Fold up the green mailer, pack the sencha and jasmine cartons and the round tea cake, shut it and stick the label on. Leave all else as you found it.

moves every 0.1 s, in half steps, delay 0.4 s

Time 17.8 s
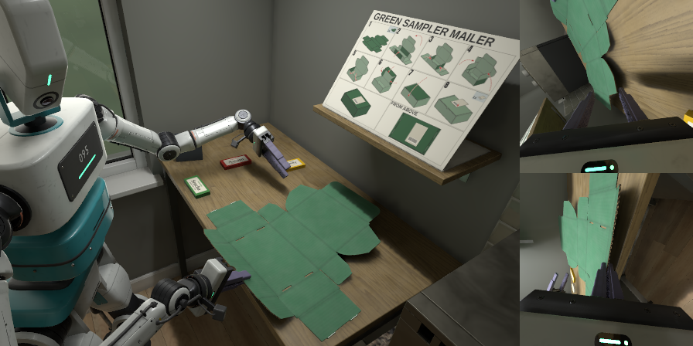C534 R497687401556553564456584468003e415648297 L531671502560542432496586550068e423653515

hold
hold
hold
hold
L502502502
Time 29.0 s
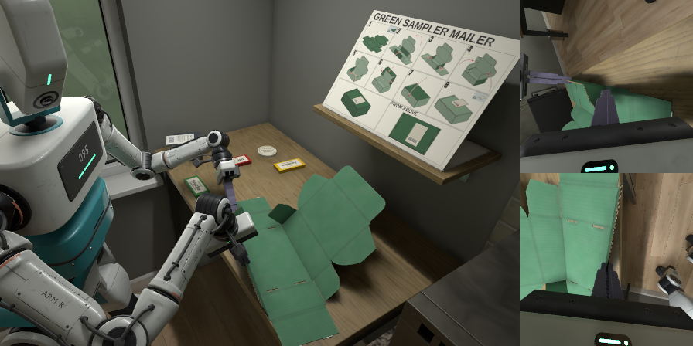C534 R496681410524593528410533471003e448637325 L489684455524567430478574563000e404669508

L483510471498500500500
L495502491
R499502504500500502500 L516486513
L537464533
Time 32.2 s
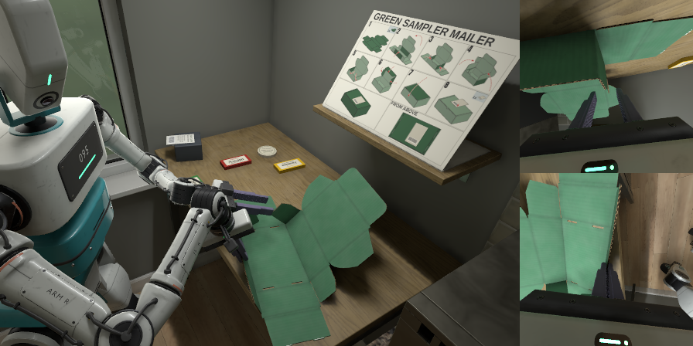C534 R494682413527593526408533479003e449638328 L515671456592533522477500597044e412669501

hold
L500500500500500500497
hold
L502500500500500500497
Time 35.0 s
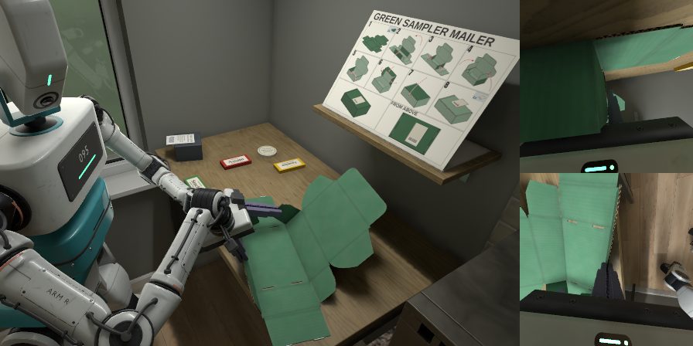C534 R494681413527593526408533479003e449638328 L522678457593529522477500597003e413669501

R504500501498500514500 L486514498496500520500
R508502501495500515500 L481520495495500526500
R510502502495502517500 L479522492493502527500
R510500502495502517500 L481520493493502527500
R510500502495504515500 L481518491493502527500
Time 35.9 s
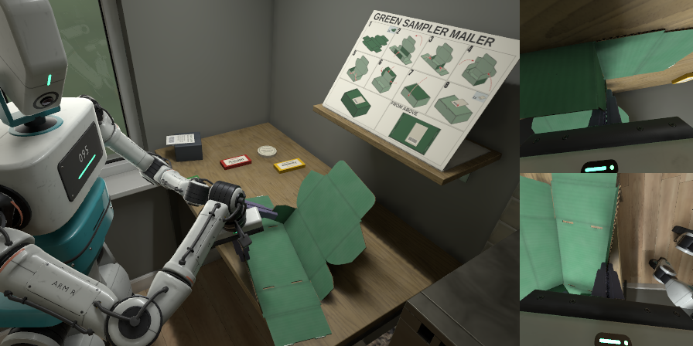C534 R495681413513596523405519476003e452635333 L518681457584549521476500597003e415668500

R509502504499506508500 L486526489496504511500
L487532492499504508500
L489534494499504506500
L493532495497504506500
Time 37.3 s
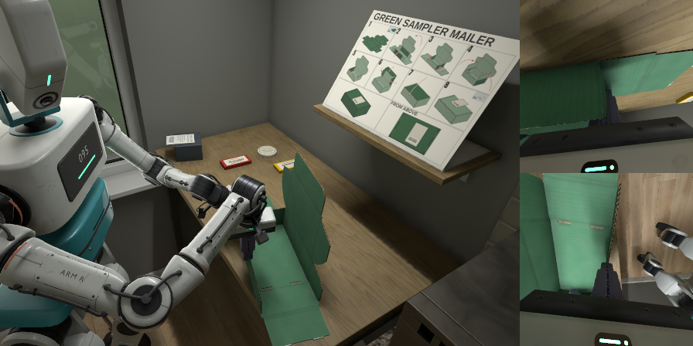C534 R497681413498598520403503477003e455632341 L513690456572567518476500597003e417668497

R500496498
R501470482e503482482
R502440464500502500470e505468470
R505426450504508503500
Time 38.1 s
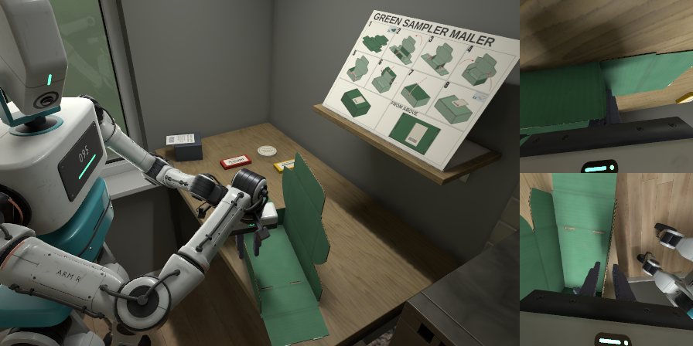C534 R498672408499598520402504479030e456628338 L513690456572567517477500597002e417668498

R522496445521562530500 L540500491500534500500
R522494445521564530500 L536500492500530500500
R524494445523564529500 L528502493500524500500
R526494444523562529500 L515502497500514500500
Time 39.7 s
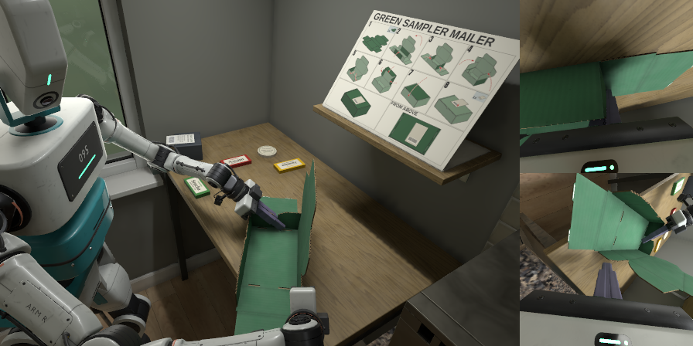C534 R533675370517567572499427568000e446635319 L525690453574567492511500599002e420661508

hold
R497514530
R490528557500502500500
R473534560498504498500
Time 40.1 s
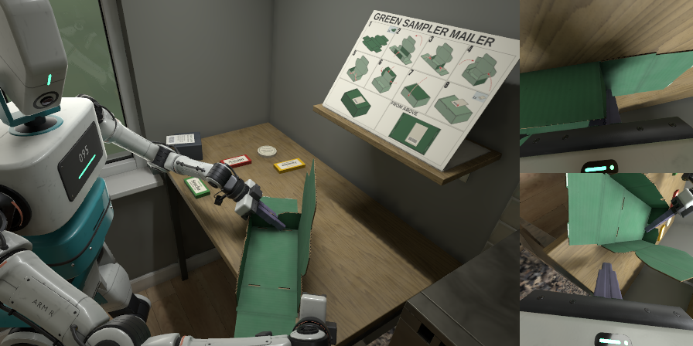C534 R537678369521566572507425566000e448634322 L525690453574567492511500599002e420661508

R455532547499508494500
R440520538500512490500
R434508539500512488500
R445500557500512488500e445532464
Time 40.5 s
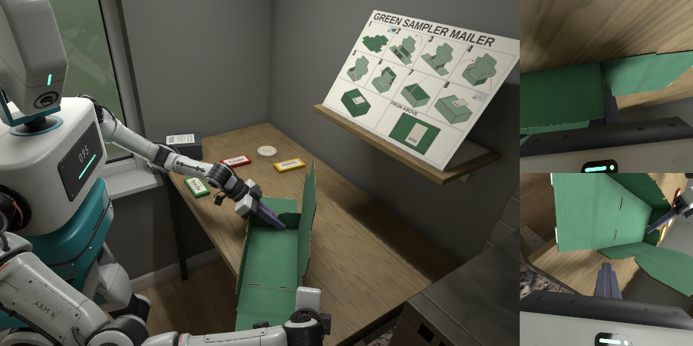C534 R536682378522566572507426566000e447637323 L525690453574567492511500599002e420661508

R465500573500514488500
R496498581499514486500
R523498577499516486500
R540500558500514486500
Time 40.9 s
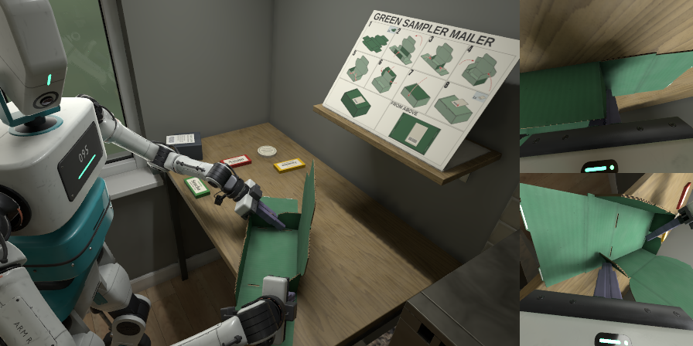C534 R523685386534565568508426567000e433650314 L525690453574567491512500599002e420661508

R546500539500510488500
R531500518499506492500
R507498505
R472500489500502500500
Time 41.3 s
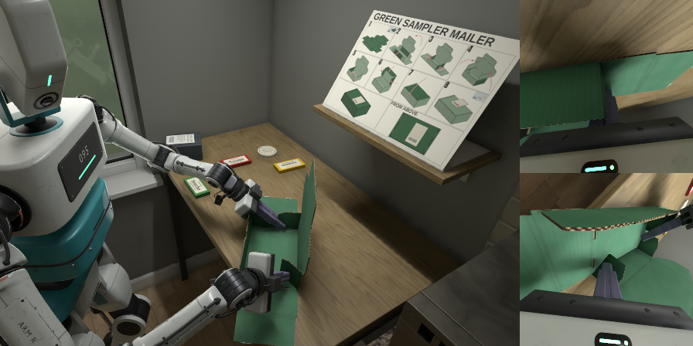C534 R524685403549561562508426567000e430655317 L525690454574567492511500599002e420661508

R441498477
R425492462501496504500
R424488448503490509500
R435486430501484514500
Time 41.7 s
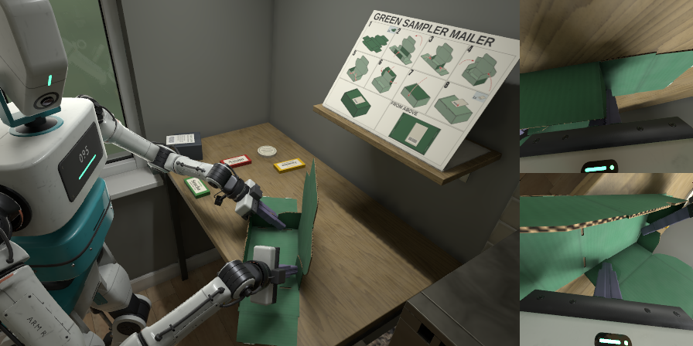C534 R528685406554559560507426567000e432656322 L525690454574567493510500599002e420661508

R450480416501478518500
R453476412502476523500
R441478418504474523500
R419486441504472523500
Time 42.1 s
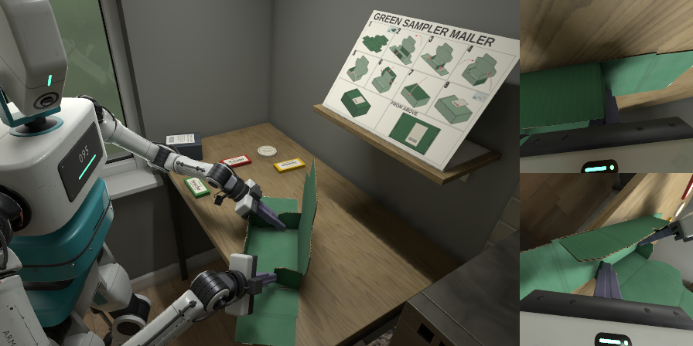C534 R512683396549561563507426566000e422656310 L525690453574567492511500599002e420661508

R404494469504472523500
R421508510503478519500
R452522542501484514500
R497528552
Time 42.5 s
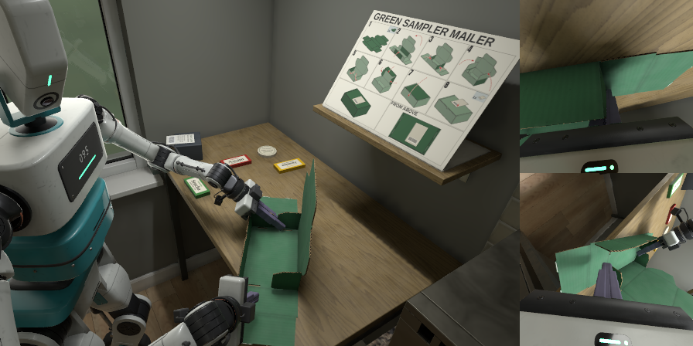C534 R500679379527566570507426567000e417647297 L525690453574567492511500599002e420661508

R537528543
R561520531
R572510527
R565504544
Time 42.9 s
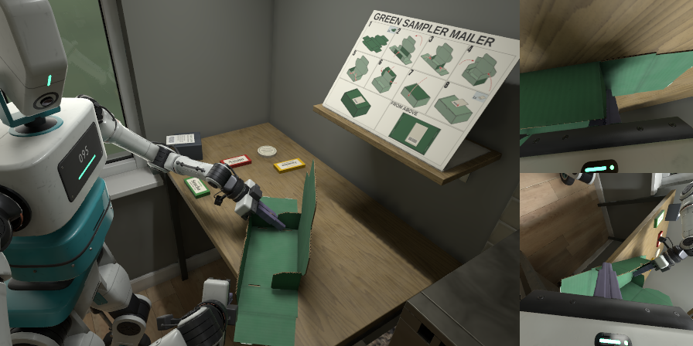C534 R486682382509567574507425566000e414646295 L525690453574567492511500599002e420661508

R550502562
R522500573
R493500574
R473500562e502506513
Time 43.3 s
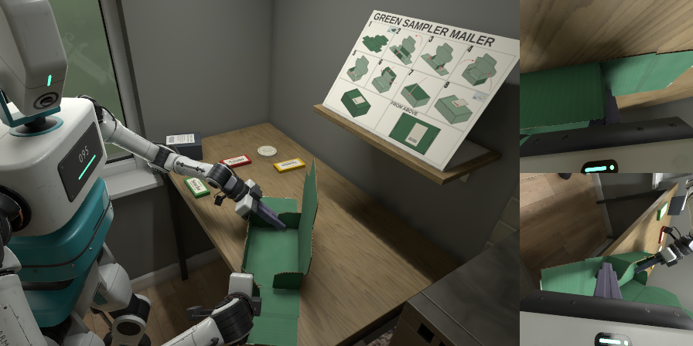C534 R499685390508566574507425566000e425649305 L525690454574567493510500600002e420661507

R464502544
R476500522
R495498505
R522482488
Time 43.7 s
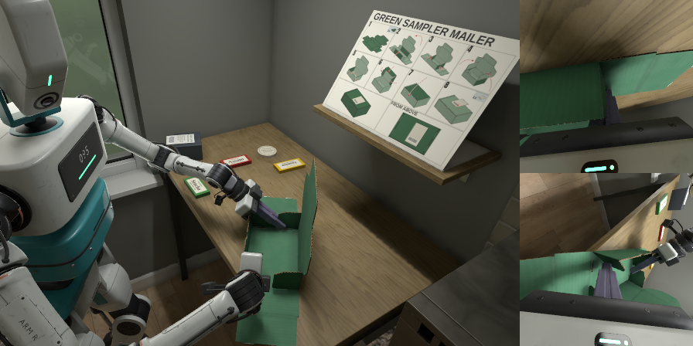C534 R502685405508567574507426566000e433651316 L525690454574567492511500599002e420661508

R545460474
R550438458
R538424446
R524430431500504498500
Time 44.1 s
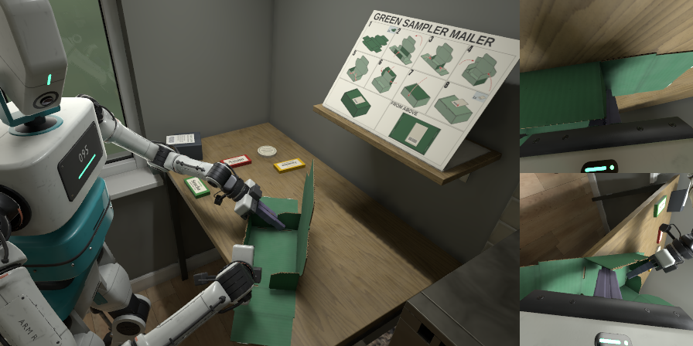C534 R498685409509567574507426566000e432652316 L525690453574567491512500599002e420660508

R510448419501506494500
R500476407502510490500 L500502500496500501500
R494502397502514488500 L500502500491500503500
R493516393504516487500 L502502502486500501500
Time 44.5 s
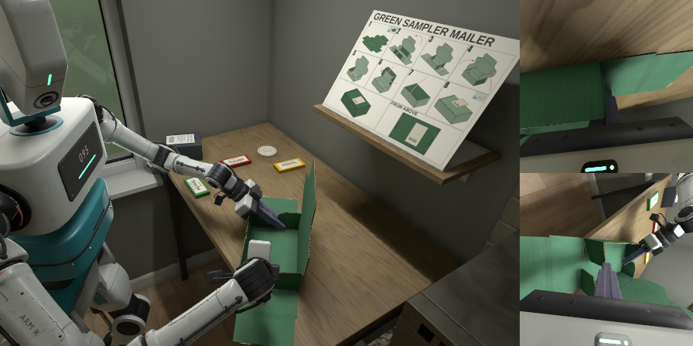C534 R508671399509567574507425566000e438645315 L525690453574567492511500599002e420661508

R493516401504516487500 L502502502481500503500
R496510440501510492500 L500502502487500502500
R499504482 L500502502
hold
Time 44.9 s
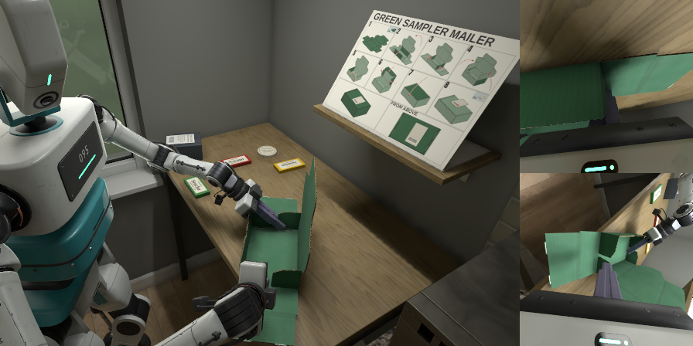C534 R508667378521564574507424565000e428642302 L525690453573567489511504599002e420661508

hold
hold
hold
hold
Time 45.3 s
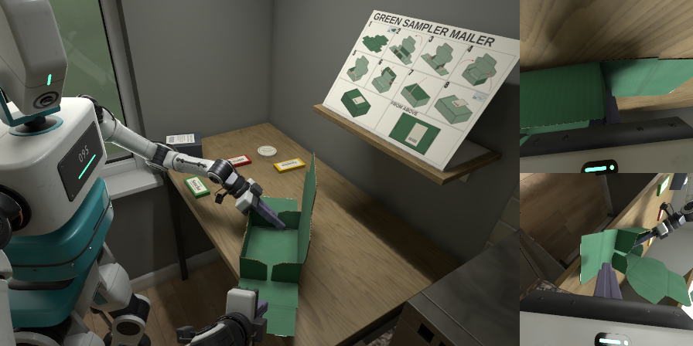C534 R507669367529562573507423563000e418642294 L525690454573567484511511599002e418661510

R502500500
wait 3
R498510455501506494500
R495526416504514489500
R493556424504512491500e438500471
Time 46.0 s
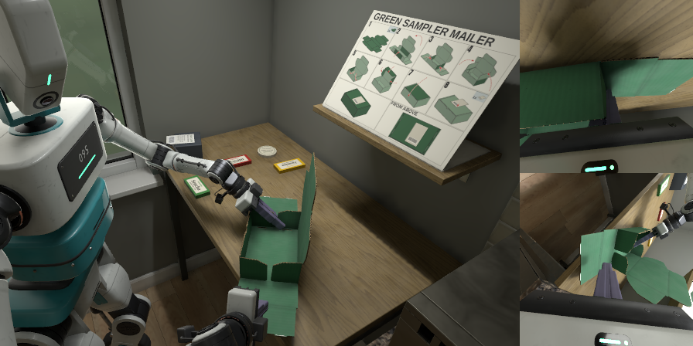C534 R507669367528562573507423563000e418642295 L525690454573567484511511599002e418661510

R498582457501508494500
R502582498
R505566531
R505536554
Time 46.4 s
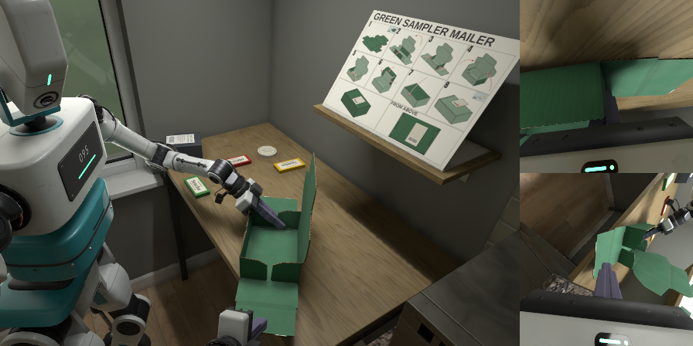C534 R506673355536559572507421561000e411642291 L525690454573567484511511599002e418661510

R505510562500500498531
R507486552504500499500
R504476537506500499540
R502468535510500500540 L499502492496500501500
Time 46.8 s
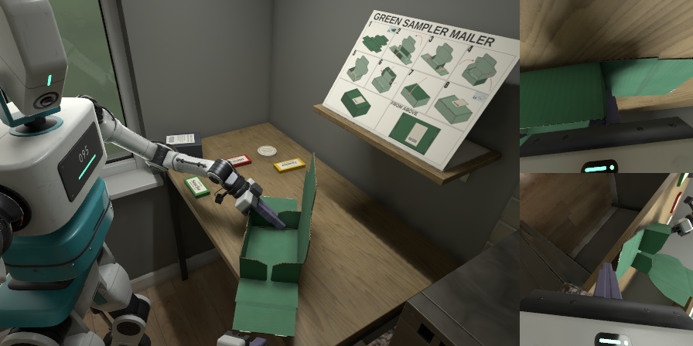C534 R506689357539558571507421561000e407647292 L525690454573567484511511599002e418661510

R501470539510500500540
R505470554508498499523 L499502484496500501500
R507478566506498499500 L499502484500502502500
R507480574 L499502484504502501500
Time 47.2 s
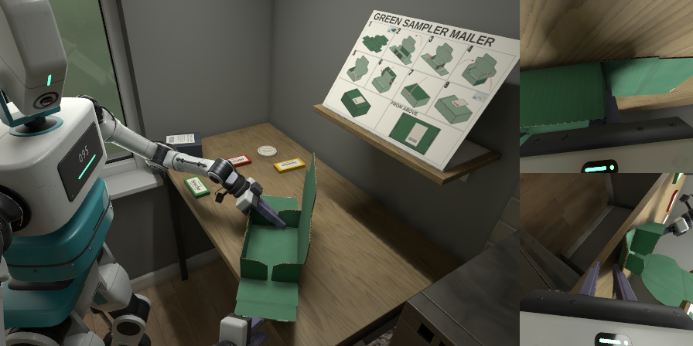C534 R507685366540556573506419558042e409649295 L525690455573567486511509599003e418661511

R509472575502500500500 L499504492511502498500
R507468572 L499502494510502500500
R508468567 L498502498508500499500
R505476562494500499500
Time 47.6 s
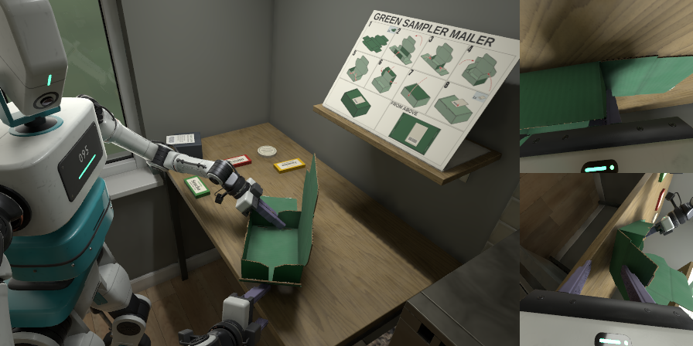C534 R509679377539551577506415553072e412651298 L525690454573567488510507599003e419661509

R504484556486500501496
R502496545473500503500 L500502498
R503510531460498505492
R501514518454498506500
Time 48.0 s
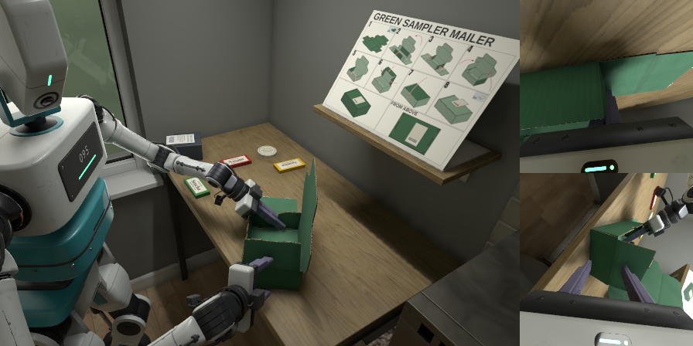C534 R510673393539551576506416553071e419652303 L525690453574567491510501599002e420661508

R501518508450500505497
R501520506448500505500
R501522504448500505497
R500522502450500507500
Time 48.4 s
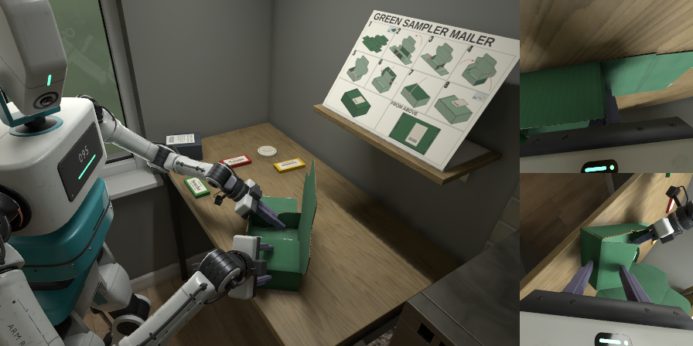C534 R511672401538568562508431572064e430649310 L525690454574567492511500599002e420661508

R500524502450500507494
R501532496454500506500
R499538496460500505490
R497540491473500503500e514488535
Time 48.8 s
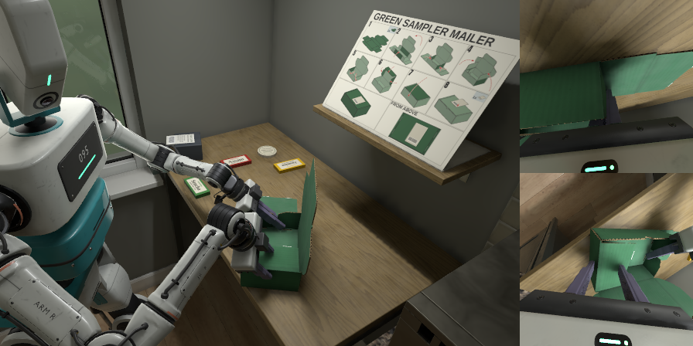C534 R511675402535588531510463592058e444641321 L525690454574567492511500599002e420661508

R497538493485498503490e503498515
R498534487493498503490
R498534487502500502490
R499530484502500500482
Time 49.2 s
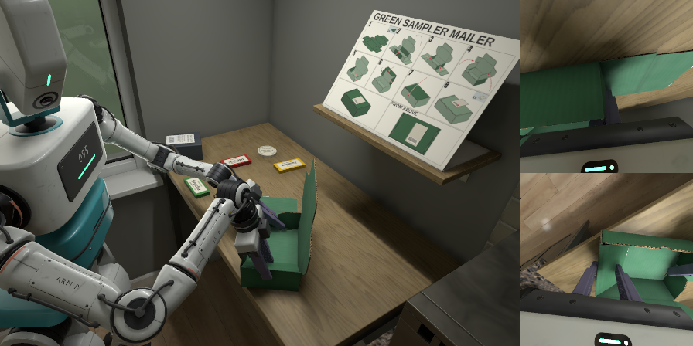C534 R511680401532595501511495599044e453634336 L525690454574567492511500599002e420661508

R502528486501500496500
R513528484497500485500
R526526482492502474500
R542524479491502462500
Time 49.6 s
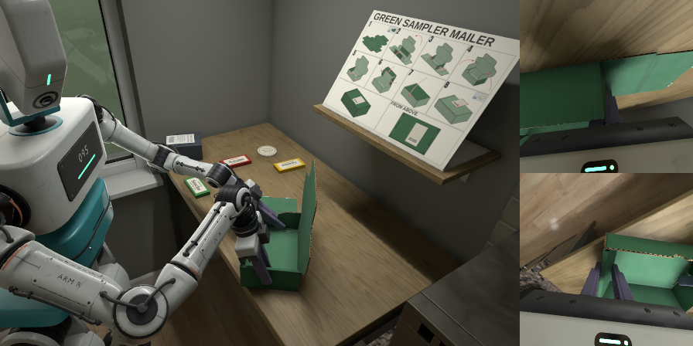C534 R511685399532595497511500599024e453634337 L525690454574567492511500599002e420661508

R553522479490504452500
R555520477489504447500
R554516481491504450500
R543508485493504460500e490516498
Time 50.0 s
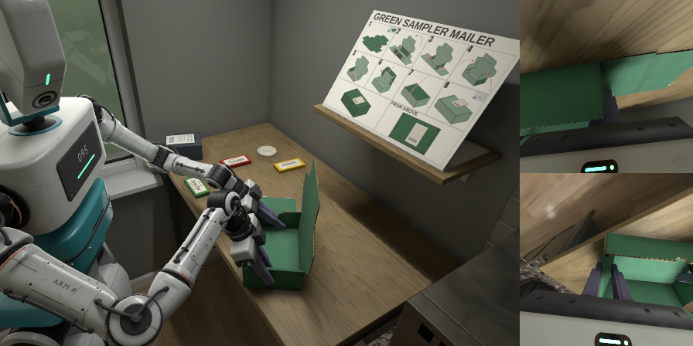C534 R514685398546589498510498600022e451636334 L525690454574567494508500600003e420661507

R531508487495502473492
R520506489495502485500
L496502497500506502500
R504504491
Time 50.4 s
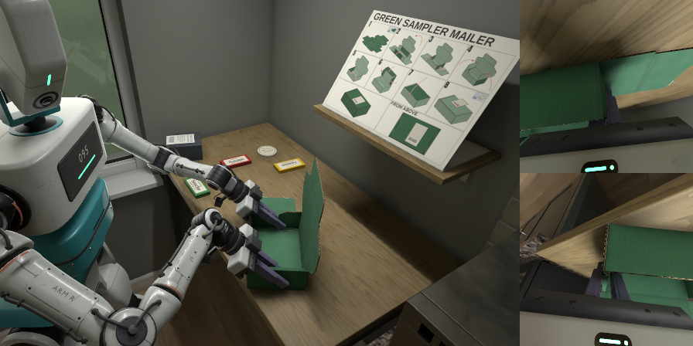C534 R524686396575566494510498599018e448641330 L525690454574567495507499600003e421661506

R504506491
R504514491
R504524491
R504532491498506502500
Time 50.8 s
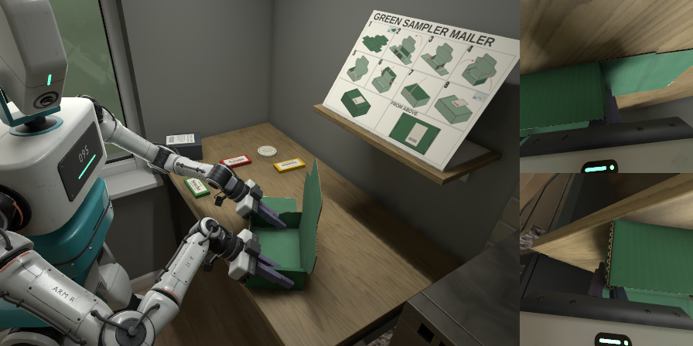C534 R526686396581559494508499600011e447642330 L525690454574567494508499600003e421661507

R501536492
R501530492
R501528492
hold
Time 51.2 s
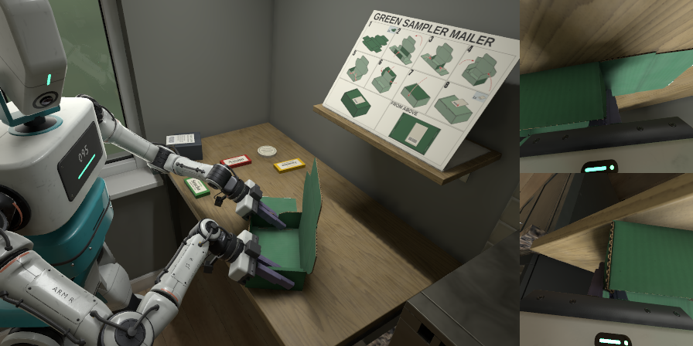C534 R527687396581558494509499600010e446643329 L525690454574567494508499600003e420661507

hold
L502502500500500500500
hold
hold
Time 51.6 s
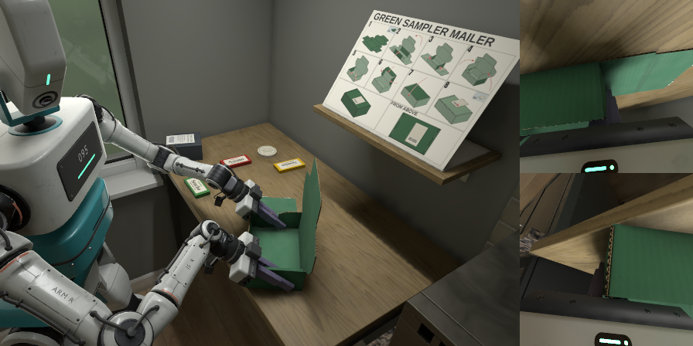C534 R527688396580560494509498600010e446643330 L525690454574567494508499600003e420661507

hold
R503510496498502498500 L502502498500502500527
R502500500500500498495 L498498500
R502496502500500498495 L480472498499506504500
R502496500500502498495 L460440499499504504500
L448416507499500504500
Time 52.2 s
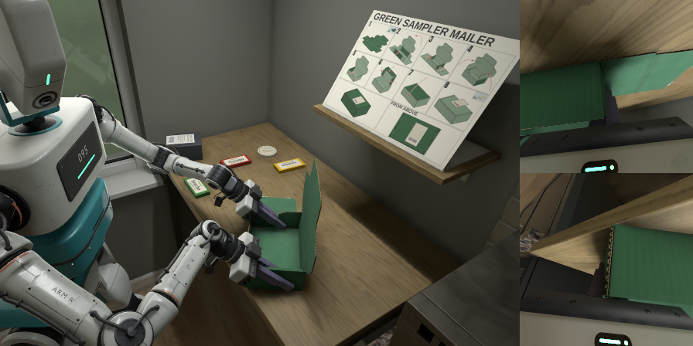C534 R527688396580560494509499600010e446643330 L525690454574567495507500600002e420661506

R497502495 L447414515497498508471
R489502484500498500500 L464438540481502515500
R483500473 L484470564465506524500
R487500481 L501492584452512530500
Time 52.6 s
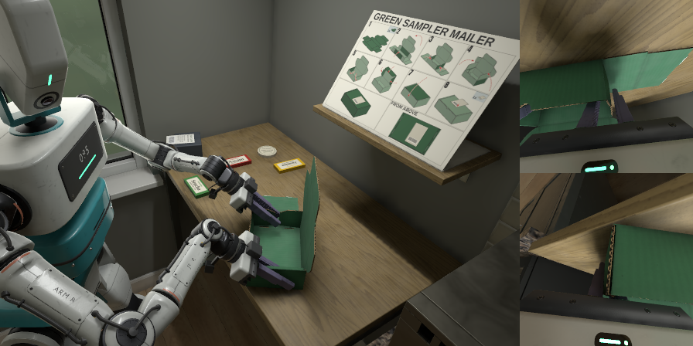C534 R527688396580560494509499600010e446643330 L519682454573568493509500600029e420660509

R497500493 L510502591445514533500
L514502594445512533500
L513500588446512531500
L509498577453512526500
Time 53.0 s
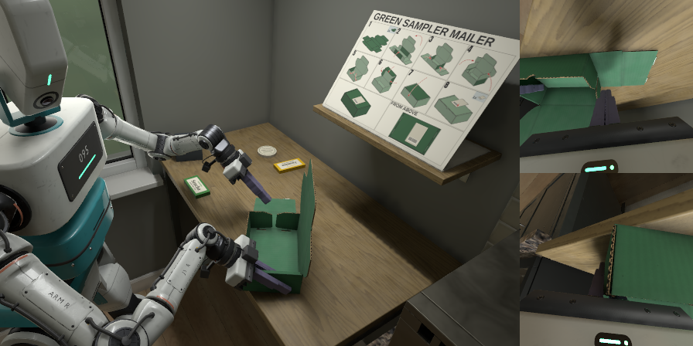C534 R524688392580560495508499600009e445644326 L513671464563575478511520597000e418655518

L508500567459510523500
L508500556466508520500
L506502544475506516500
L503502529484504511500
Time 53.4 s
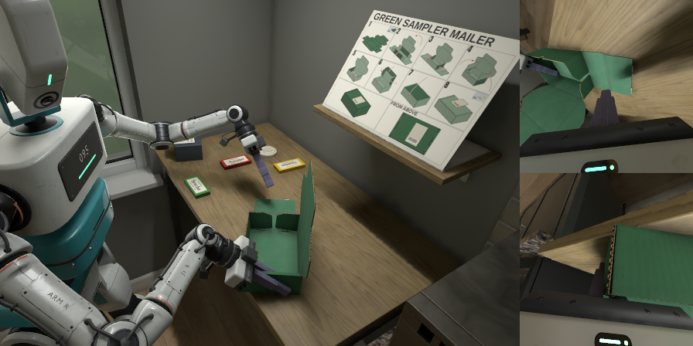C534 R524688392580560494508499600009e444644326 L516671484540571442510560580000e416648526

L500502514
L499502504
hold
hold
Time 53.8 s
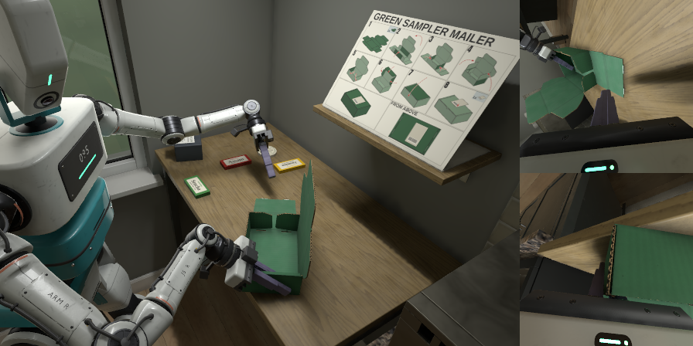C534 R524688392580560494508499600009e444644326 L517671496527559424505578562000e427641523

hold
hold
R498500498
hold
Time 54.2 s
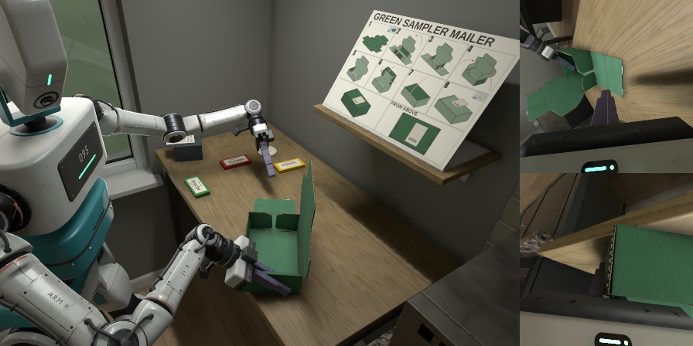C534 R524688392580560494508499600009e444644326 L517671496526559423504579562000e429639522

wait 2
R500500500506500499500 L504536499
R500498498513500498500 L509570495500502500500
R501500496514500499500 L509582483
R500500498514500499500 L509574471500502500500
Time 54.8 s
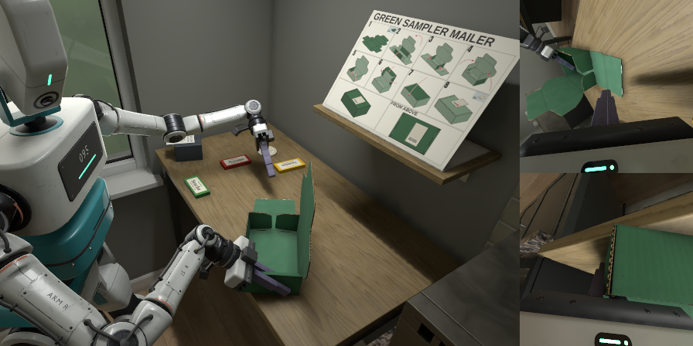C534 R524688392580560494508499600009e444644325 L517671496526559423504579562000e429639522

R498498498510500500500 L503550452
R500500500506498499500 L497516437500500500526
R500500500 L494492444498500500500
L497476459494500501540
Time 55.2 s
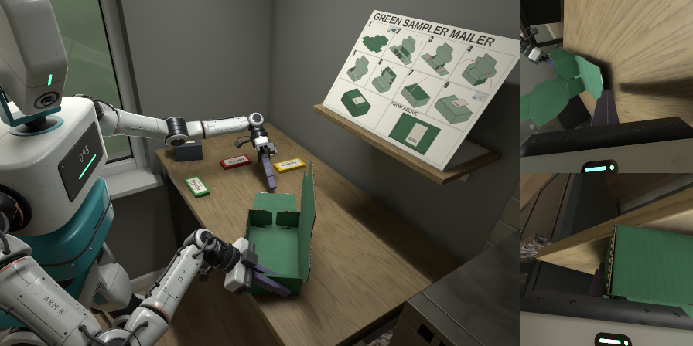C534 R524688391580559499508490599009e443644323 L519685494525558423505579561000e432640518

L499468469490500500540
L497466471490500500538
R500500502498502502500 L497470461492500501500
R500500502494502501500 L495476448492500501500
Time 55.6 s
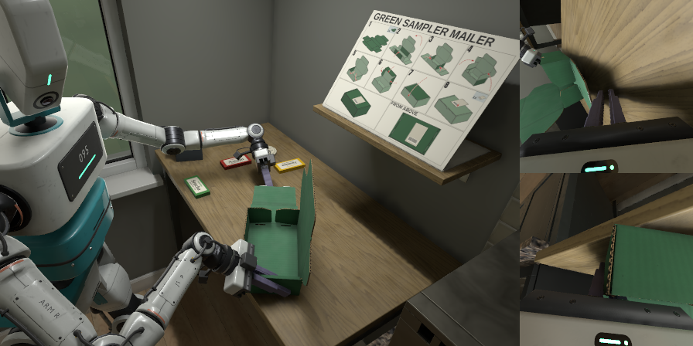C534 R524688391581559502507486599009e441645320 L518688482525558422505580560023e429647515

R499498504488500500500e513492517 L493474434494500501500
R499498504484500501500 L493474426496502501500
R501500506486500501500 L495472424
R500502502490500500500 L496468430e497510491
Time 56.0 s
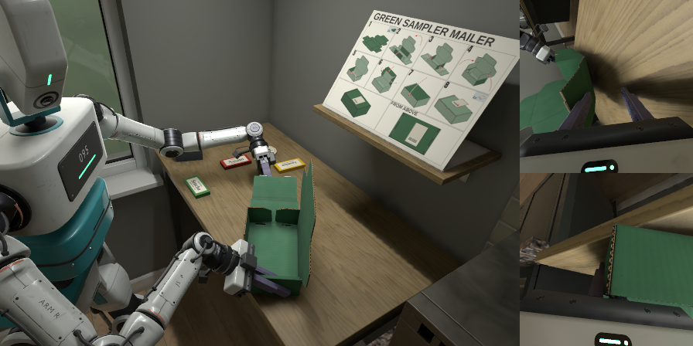C534 R524688391580559502508487599009e441645320 L518681475525553419505583555071e428649514

R498504498490502500500 L495470436504500499500
L494482444511500498496
L495494450523502498500
L496506463535502498493
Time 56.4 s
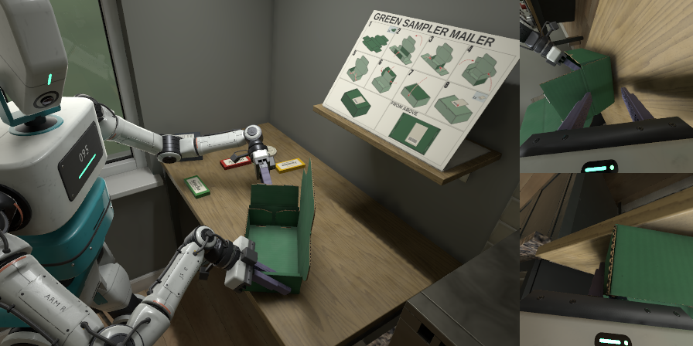C534 R524688392580560497507495600009e443643324 L516675459524551417504585553071e426653511

L500514480545500496500
L499518492551500497496
L499518494551500497500
L499520496551500497500
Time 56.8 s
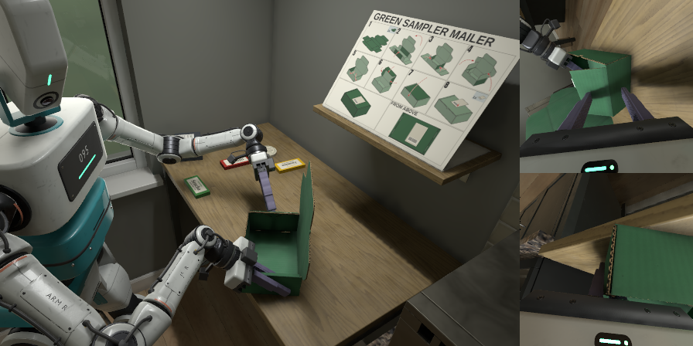C534 R524688392580560494508499600009e444643325 L515672448525561425505577564072e427653510

L498522498551500497500
R502498502502500498500 L500522500552500495492
L502526502547500496500
L502534502541502497490
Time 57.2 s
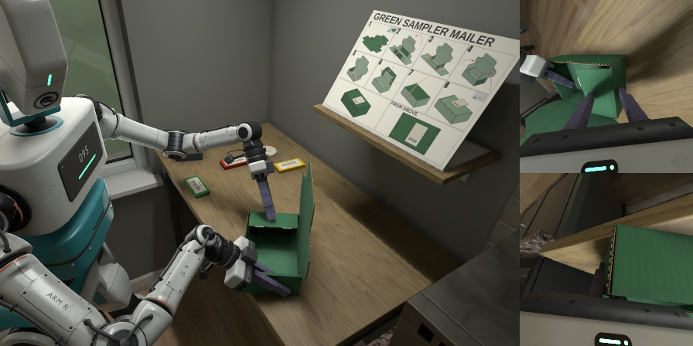C534 R524688392580560494508499600009e444643325 L515675445527584453507547588060e433648509

L501536508529502499500
L499536508516500501485
L500534512
L499530508500502502490
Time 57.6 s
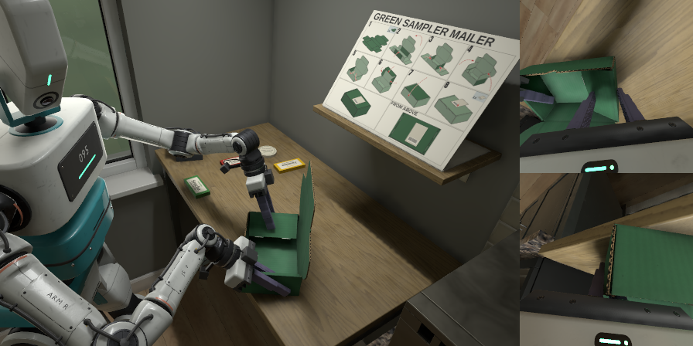C534 R524688392579560494508499600009e444643325 L515679446531594487508511599046e441642502

L501528514498502500486
L503532515500500498500
L514532515502498486500
L528532515501498474500
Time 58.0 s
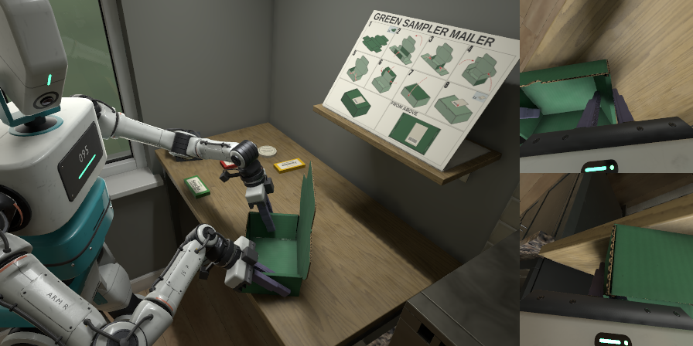C534 R524688391579561494508499600009e444643325 L516684448532595498508499600024e442642499

L542528514501498460490
L553524511501496451500
L557522510499496447500
L553516509499498449500
